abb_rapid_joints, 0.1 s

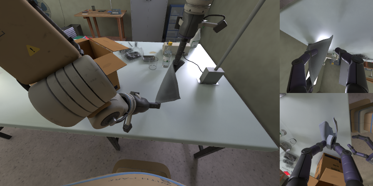R joints 141 -11 -136 55 -72 66 -12, 465 -104 1095, 8 3 -100, -94 32 -7, 0, tips 0 -7 147, 0 10 148. L joints 132 -3 -108 136 -59 -32 124, 352 -7 965, 59 -42 -69, 36 90 -25, 47, tips 0 32 146, 0 -32 147. Torso joints 427. Head 5 48. Camera 107 7 1294, 66 6 -75, 9 -100 0
T_ROB_R: MoveAbsJ [141.4,-11.4,-136.2,54.9,-71.7,66.5,-12.0], vmax, fine, tool0;
T_ROB_R: g_MoveTo 0.0;
T_ROB_R: Set_thumb [0.0,-6.6,147.3];
T_ROB_R: Set_index [0.0,9.9,147.7];
T_ROB_L: MoveAbsJ [131.9,-2.8,-108.4,136.4,-58.5,-31.7,123.8], vmax, fine, tool0;
T_ROB_L: g_MoveTo 47.3;
T_ROB_L: Set_thumb [0.0,32.3,146.0];
T_ROB_L: Set_index [0.0,-31.6,146.5];
Set_torso [426.7];
Set_head [5.1,48.0];

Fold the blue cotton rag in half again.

T_ROB_R: MoveAbsJ [141.8,-12.1,-137.9,54.6,-69.7,68.3,-2.8], vmax, fine, tool0;
T_ROB_R: g_MoveTo 0.5;
T_ROB_R: Set_thumb [0.0,9.8,139.1];
T_ROB_R: Set_index [0.0,-13.0,136.4];
T_ROB_L: MoveAbsJ [132.0,-2.5,-107.8,135.4,-58.3,-30.2,123.2], vmax, fine, tool0;
T_ROB_L: g_MoveTo 47.2;
T_ROB_L: Set_thumb [0.0,31.9,146.0];
Set_torso [425.6];
